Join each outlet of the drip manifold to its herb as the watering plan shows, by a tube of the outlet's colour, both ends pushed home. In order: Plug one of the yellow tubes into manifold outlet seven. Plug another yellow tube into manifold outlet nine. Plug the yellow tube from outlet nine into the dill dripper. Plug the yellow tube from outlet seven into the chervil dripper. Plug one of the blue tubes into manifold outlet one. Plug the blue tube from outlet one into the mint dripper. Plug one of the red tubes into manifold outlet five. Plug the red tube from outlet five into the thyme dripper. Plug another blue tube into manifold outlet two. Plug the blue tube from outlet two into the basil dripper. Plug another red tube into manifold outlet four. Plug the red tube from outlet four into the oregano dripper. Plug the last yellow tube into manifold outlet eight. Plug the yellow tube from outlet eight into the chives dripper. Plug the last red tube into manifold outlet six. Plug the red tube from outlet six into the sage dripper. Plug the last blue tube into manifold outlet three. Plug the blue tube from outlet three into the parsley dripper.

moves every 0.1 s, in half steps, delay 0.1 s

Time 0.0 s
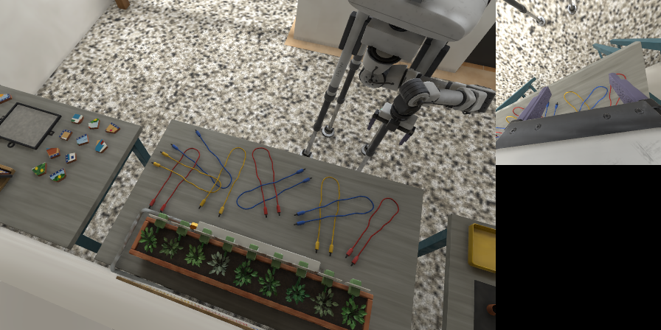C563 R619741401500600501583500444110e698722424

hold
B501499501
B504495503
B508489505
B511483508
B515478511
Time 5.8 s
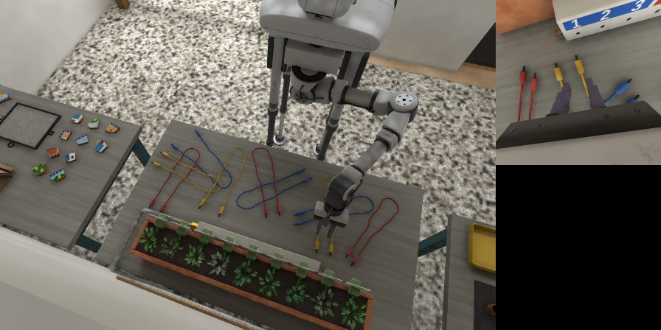C563 R560783322486591460406500533030e628717412

R500500500
hold
R496504492500496500500
R489510481503494500500
R482520471504490498500
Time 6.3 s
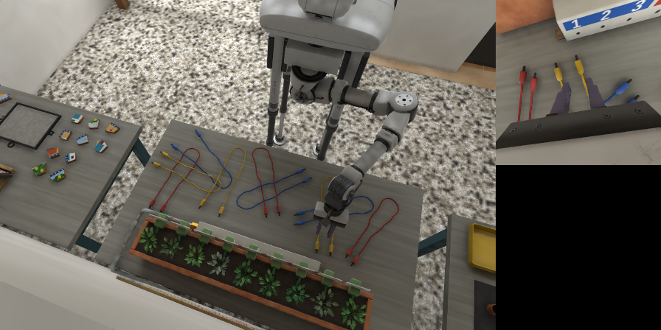C563 R560784321486591460405500532030e627717410

R477526464504488498500
R484530472503490500500
R492532484
R498524493
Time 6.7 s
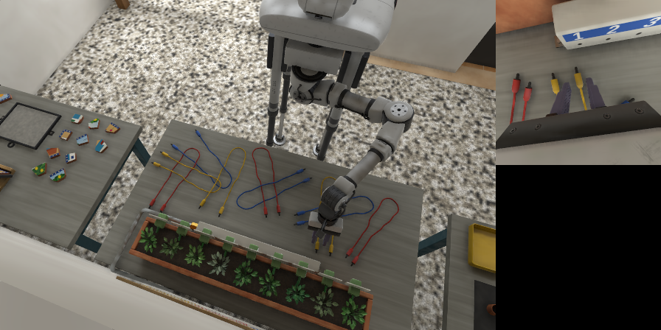C563 R556790314490592462403500525030e622720402

R498514499
R498506499
hold
hold
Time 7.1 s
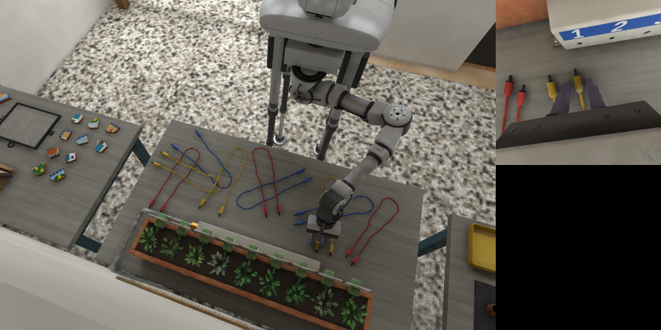C563 R556793314490592462403500525030e622721401

R500500503500500500470
hold
R500500500
hold
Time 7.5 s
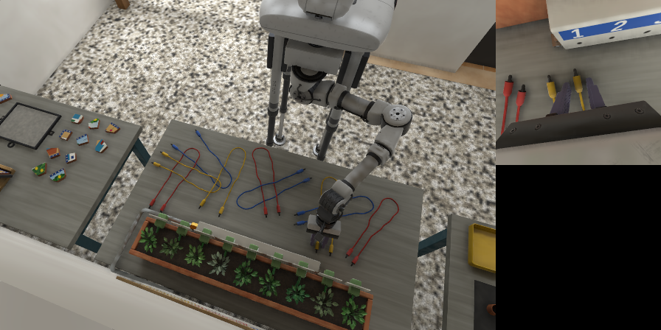C563 R556793314490592462403500525028e622721402

hold
hold
hold
hold
R500480500
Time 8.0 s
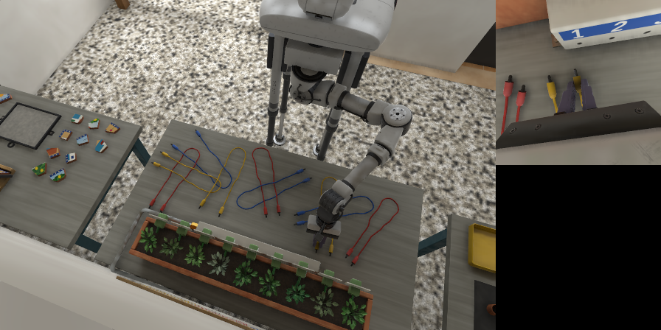C563 R556793314490592462403500525012e622721402

R500456500
R502430501498500499500
R502412504494500501500
R504390511490500503500
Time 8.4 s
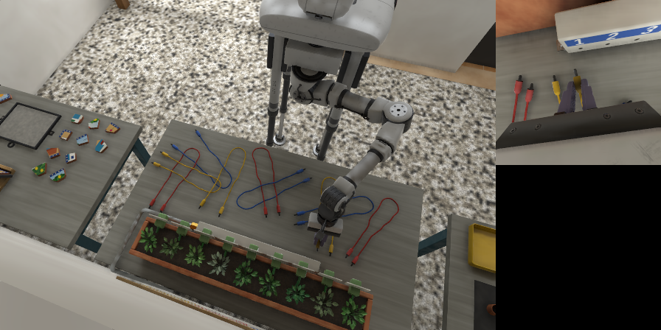C563 R556779314490591460403500525012e622714404

R506374515484500505500e520466546
R510362520479500507500e528482552
R513356523477500507500e526478558
R512352524475500506500e523488551
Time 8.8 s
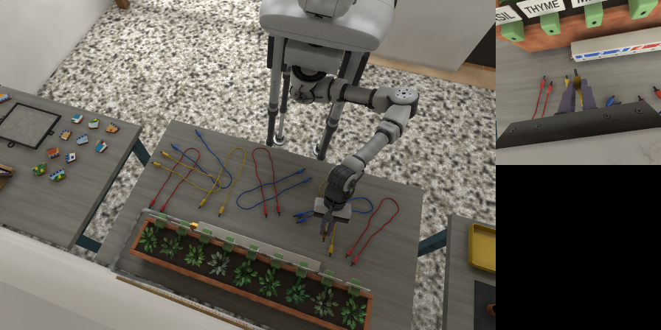C563 R558754318487585449403500525012e627708416

R512350524475500506500e522502540
R513352523475500509500
R513352523474500508500
R512350524475500506500
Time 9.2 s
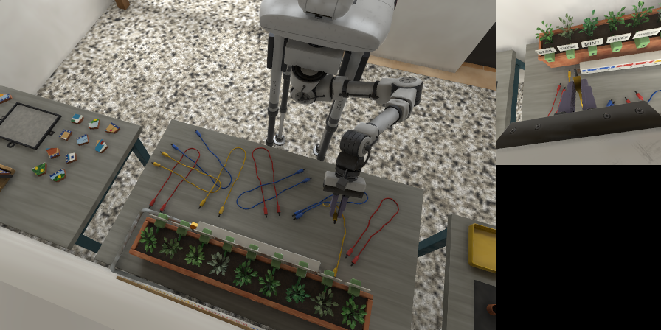C563 R561717324482571432403500525012e631705425

R513348525475500506500
R513350525474502508500e498480522
R510350526474502508500e497496498
R512352524475500506500e493492492
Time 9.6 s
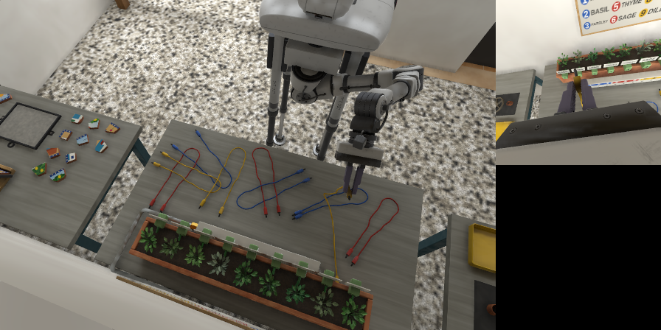C563 R563689329479558421403500526012e630701429

R511358521477500507500e487492477
R508372519478500506500e482496461
R507394513484500505500e479496456
R504416505488498503500e474494455
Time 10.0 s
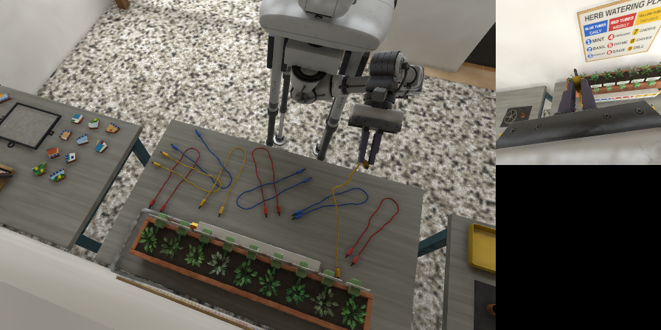C563 R565659334476544413403500526012e627699422

R502430501490498503500e474490462
R500440500493500502500e473486469
R500442500493500502500e472486468
R496440502494500501500e465484460
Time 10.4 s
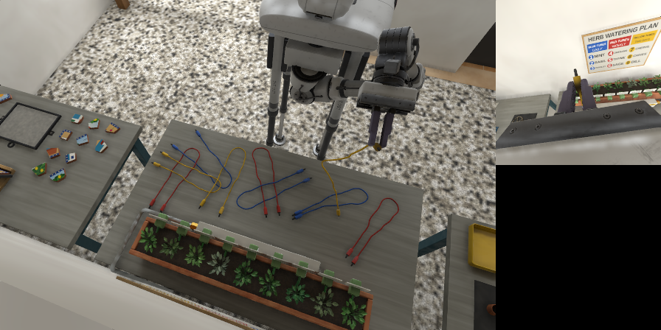C563 R566644334476538411403500526012e621697414

R492436507494500501500e462476468
R488430519e455466473
R484426531497502500500e447462474
R479440534e453466479
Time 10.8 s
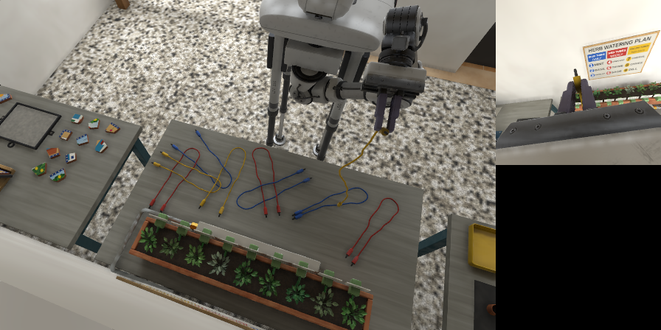C563 R564629337475535410404500527012e611690408

R477462536500502500500e469474494
R476484537500504500500
R476506540
R475540539500504500500e529524505
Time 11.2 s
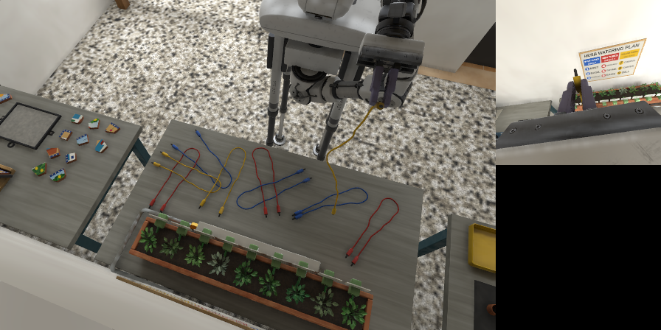C563 R559623345473534410404500529012e608687407

R472574536503504500500e540544501
R463602532507504498500
R449620526512504497500
R436626521516502495500
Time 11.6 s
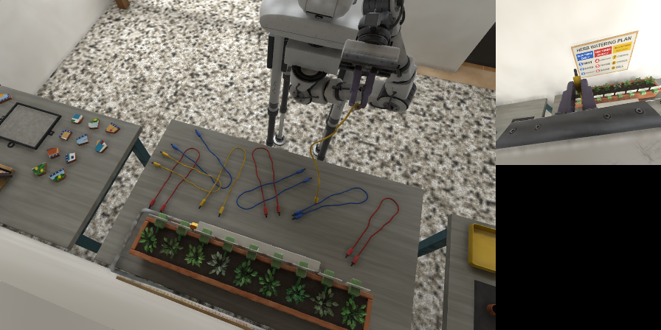C563 R551640353471537411405500531012e615698406

R430626519521502493500e514520501
R426626516525502491500e508508503
R426626516523502493500
R422628515523502493500
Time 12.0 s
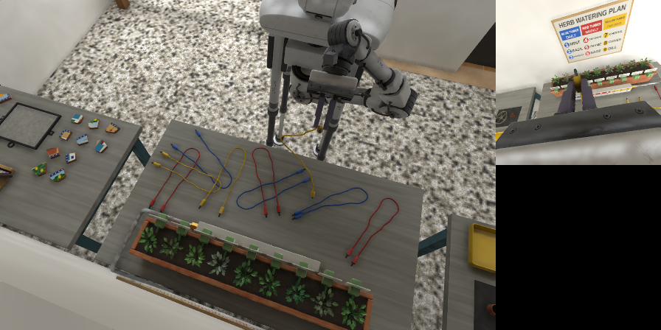C563 R534671357473552419405500532012e617702405

R422626515523500493500
R424624517523500493500
R426626516523502493500
R429628510523502493500e462512458
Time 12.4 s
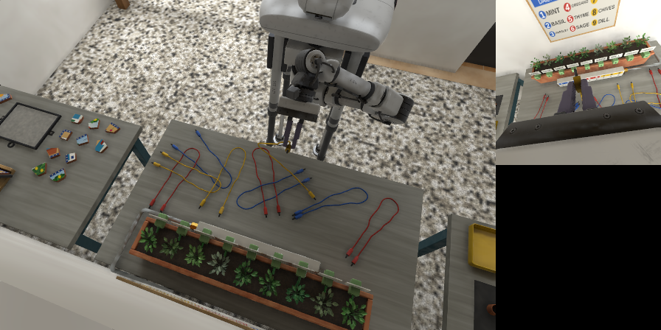C563 R518699360477567429405500532012e611703398

R429626503522502492500e457516451
R433628491521502493500
R441630482519500495500
R444630474519500495500
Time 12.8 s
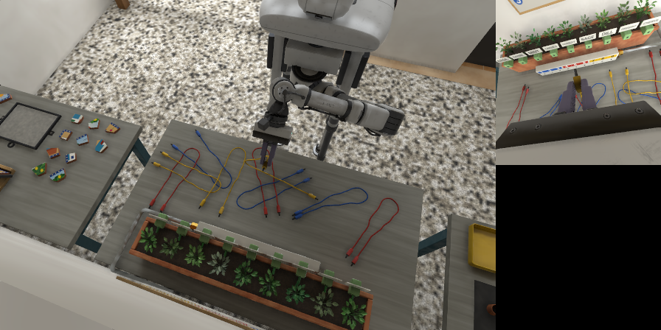C563 R505724359480577440405500532012e602707388

R445630470518502494500
R445630470518502494500
R446628468519502495500e446554455
R450622466516500495500e448558459
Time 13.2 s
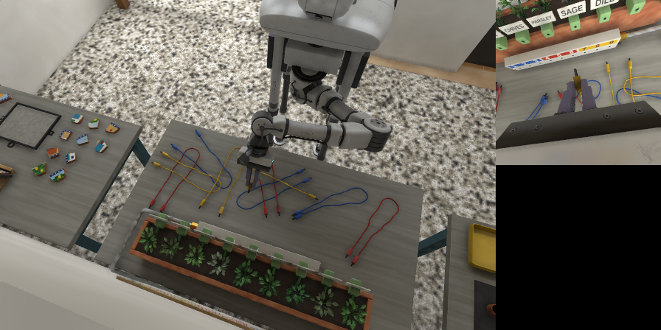C563 R492755353484587453406500533012e591716378

R456614466514500495500e455554467
R465596463e466552476
R475580460503500500500e475544483
R482570458
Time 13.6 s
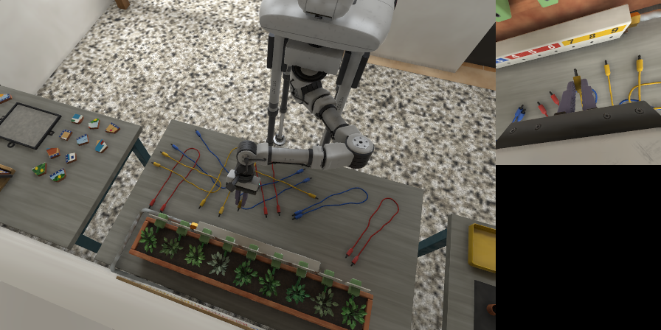C563 R485775346486590460406500533012e583727372

R488562457500500500500
R490550464
R492536474
R497518485
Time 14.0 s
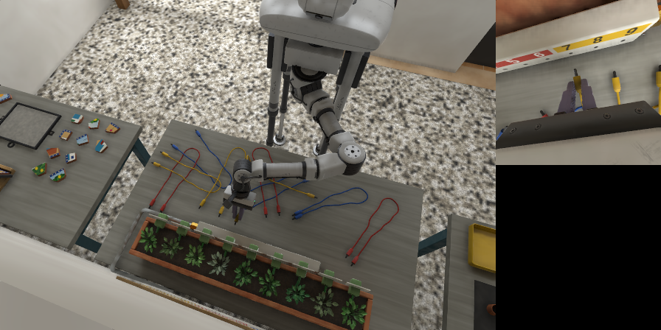C563 R482788338486591460406500533012e580733371

hold
R500500500
hold
hold
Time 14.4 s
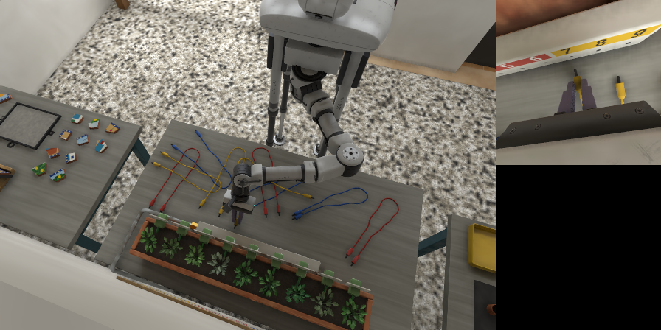C563 R481789337486591460406500533012e580733371

hold
hold
hold
hold
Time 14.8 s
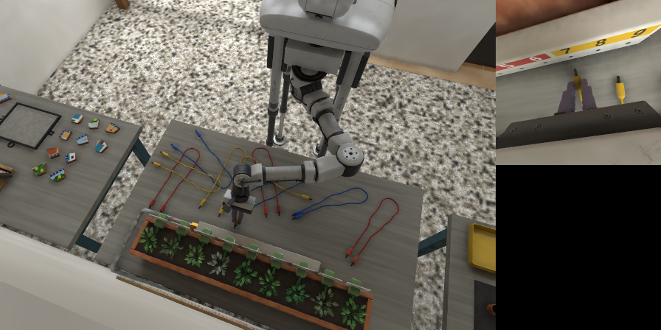C563 R481789337486591460406500533012e580733371

hold
hold
hold
hold
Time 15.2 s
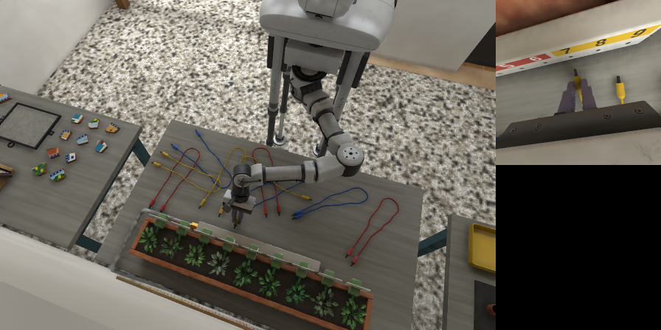C563 R481789337486591460406500533012e580733371

hold
hold
hold
hold
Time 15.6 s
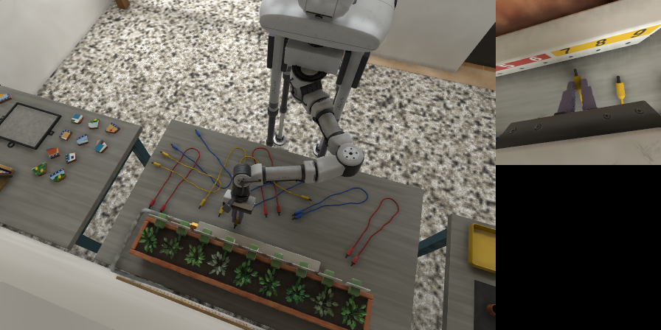C563 R481789337486591460406500533012e580733371

hold
hold
hold
hold
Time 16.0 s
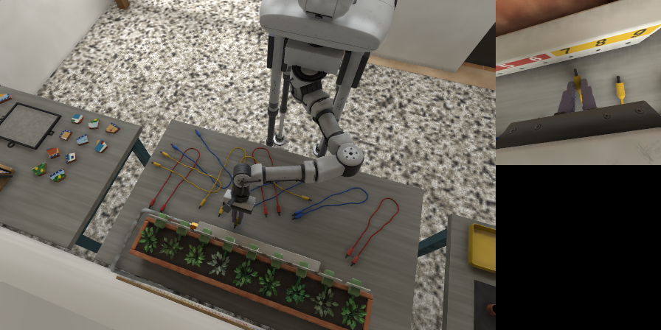C563 R481789337486591460406500533012e580733371

R499500492501502498500
R498500483503504500500
R496500476503504500500
R495500474
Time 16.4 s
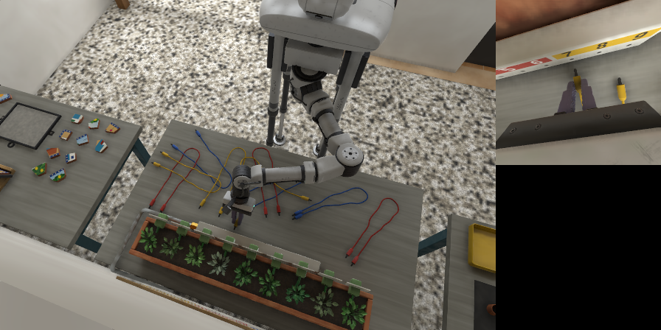C563 R481789334486591462406500535012e579734370

R492500474
R493500477
R493500479
R493500477
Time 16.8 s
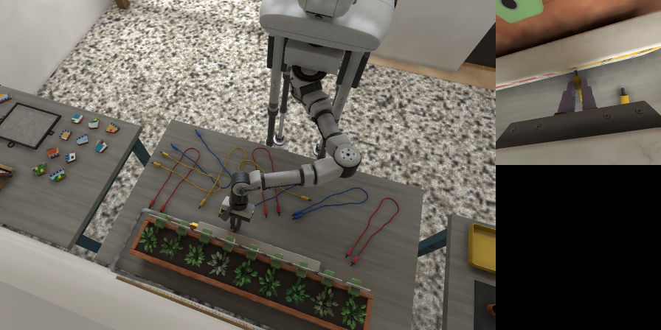C563 R480789330486591462406500535012e576734370

R493500479
R495500481
R495500486
hold
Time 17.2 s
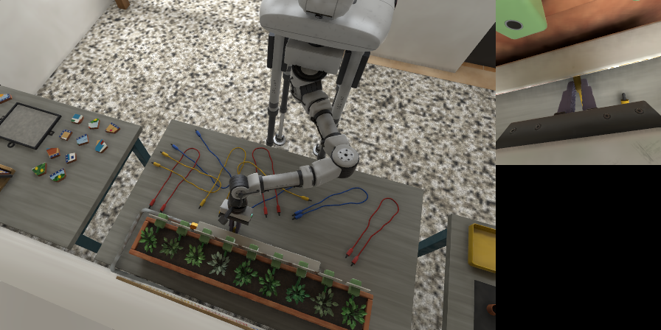C563 R479789328486592463406500535012e575734369

hold
hold
hold
R499500494
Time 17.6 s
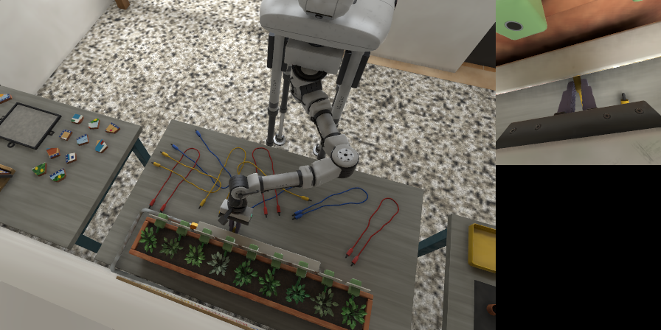C563 R479789328487592463406500535012e575734369

R502500501
hold
R502500501
hold
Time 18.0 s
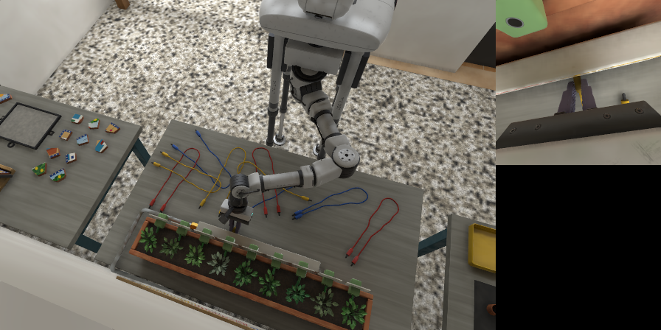C563 R479789328485591462406500535012e576734370

hold
R502500501501500498514
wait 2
R502500501500500500500
hold
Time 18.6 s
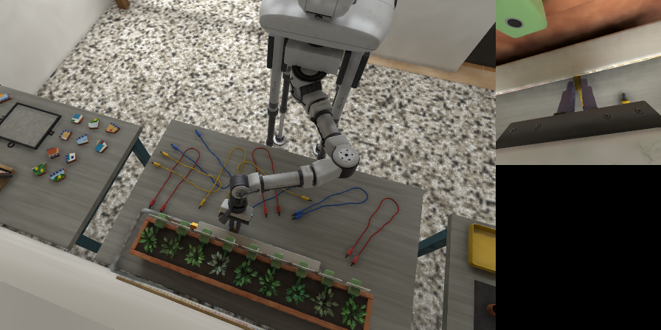C563 R479789328486591462406500535026e576734370

hold
R501494506
R505484514
R507468531500500500503
